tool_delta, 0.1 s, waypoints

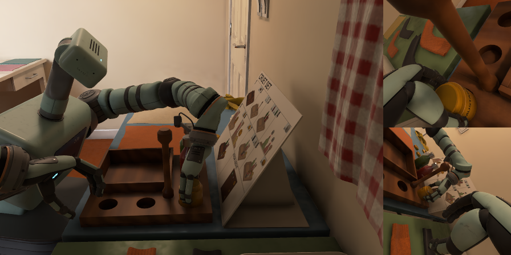R -188 311 461, 40 91 8, 63 -34 70, 40, tips 13 13 104, 18 66 105, 4 65 105. L -13 424 663, -3 98 18, 30 -16 94, 50, tips 13 -7 105, 17 -69 105, 4 -69 105. Base. Camera 482, -1 37 93, 100 2 0

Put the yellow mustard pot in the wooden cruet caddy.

R500500500502501500499t500500500i500500500m500500500 L500499504499500500485t501481498i500512499m500507499 B500500500
